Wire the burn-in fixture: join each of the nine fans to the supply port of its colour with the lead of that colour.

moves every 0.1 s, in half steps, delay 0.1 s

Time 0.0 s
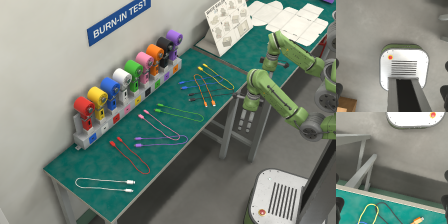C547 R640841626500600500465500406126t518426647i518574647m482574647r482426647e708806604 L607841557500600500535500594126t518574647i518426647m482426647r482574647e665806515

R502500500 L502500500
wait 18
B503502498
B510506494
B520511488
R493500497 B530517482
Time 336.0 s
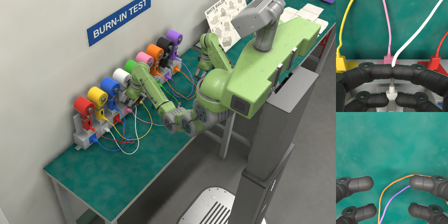C547 R564860647500600500439500421038t518473631i518527630m482527630r482473631e601821584 L466864598478597509440493420000t519504628i518495629m482489628r482512629e523817530

L489488506
L487490509
L485490509
L482488510
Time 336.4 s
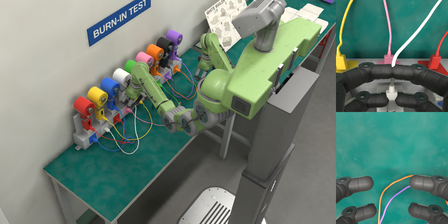C547 R564860647500600500439500421038t518473631i518527630m482527630r482473631e601821584 L466864599478597508440493420000t519504628i518495629m482489628r482512629e522816531

L480488512
L476488515
L476490515
L478490512r500470476
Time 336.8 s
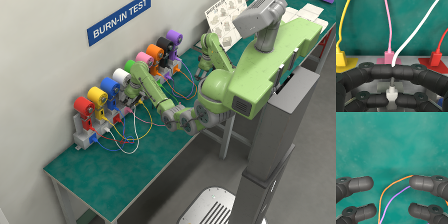C547 R564860647500600500439500421038t518473631i518527630m482527630r482473631e601821584 L465863600478597509440493420000t519505628i518495629m482489628r482511628e521815532

Lm500529478
L482492510
hold
hold
R478508480500498500500e500500490 L489492506i500529473r500471477
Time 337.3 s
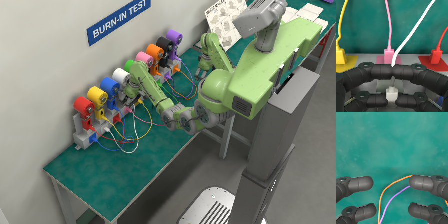C547 R564860647500600500439500421038t518473631i518527630m482527630r482473631e601821584 L464863600477597509440494420000t519505628i518495629m482489628r482511628e521814532

R457514459500490500500 L492492502t500490492i500520484m500520487r500479486
R446518445500468498500 L496492499t500508500i500497497m500501498r500499498
R445518439500444498500 L500490498t500520503i500480502m500486503r500514502
R448516441500430500500 L500490498t500523504i500475502m500483503r500517502
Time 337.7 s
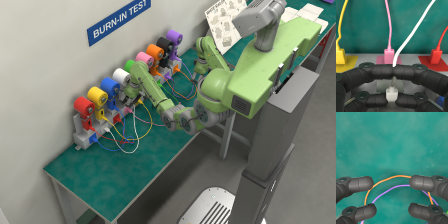C547 R555863638501600500452500412038t518473631i518527630m482527630r482473631e600822579 L464863600477597509440493420000t519509628i518495628m482488628r482512629e521815531

R453514446500426500500 Lt500518503i500478503m500482502r500517502
R457512449500426500500 L503496495t500507501i500490501m500492501r500507501
R460512451500426498500 L503494495t500500499i500498500m500498500
R460512451498426498500 L505488495i500501500m500502500r500499500
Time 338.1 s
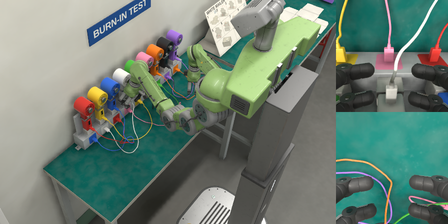C547 R546866629502600501498501400038t518473631i518527630m482527630r482473631e599822577 L464862600477597509440493420042t519529632i518472631m482471631r482528631e521815531

R458512453500426500500 L511478492
R458512451500426500500 L525462481
R457514449500426500500 L544454465
R455514448500426500500 L572460441
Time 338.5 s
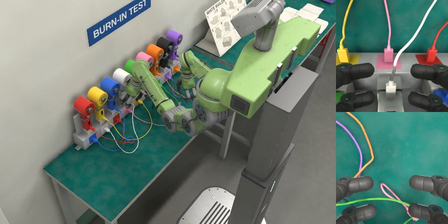C547 R536869618503600502556500417038t518473631i518527630m482527630r482473631e597821574 L468857597476597510440493420039t519527630i518473631m482473631r482527631e525817528

R453514446500430500500 L586470420497500496500e547544446
R455512448500446502500e483496495 L569484395497500493500e526526468
R463510456500464502500 L537498379496500489500e526530426
R477506476500480502500 L501508369495500487500
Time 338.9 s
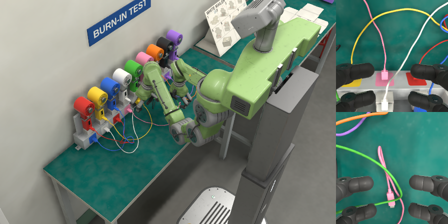C547 R526872607502600503587500451038t518473631i518527630m482527630r482473631e594820573 L482851579479597508440494420039t519527630i518473631m482473631r482527631e533826514

R492502491 L472516369493500487500
L459518372493500487500
R502498500500502500500 L454520370493500485500
L454518370493500485500
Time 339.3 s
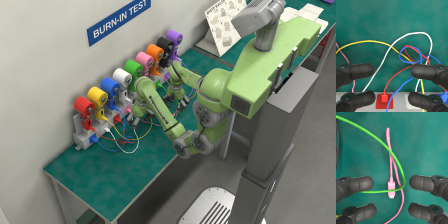C547 R524873605501600503590500456038t518473631i518527630m482527630r482473631e593820573 L477854555487599506440497420039t519527630i518473631m482473631r482527631e534827504

L454518370493500487500
L456518370494500489500
L457518374494500491500
L465514393495500495500
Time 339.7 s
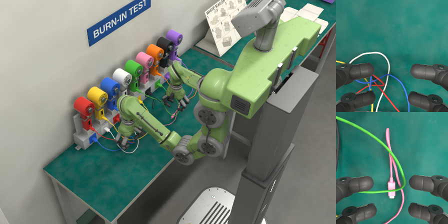C547 R524873605502600503589500455038t518473631i518527630m482527630r482473631e593820573 L467858529497600503439500421039t519527630i518473631m482473631r482527631e533825496

L474510419495500497500
L487504456
L497500484
hold
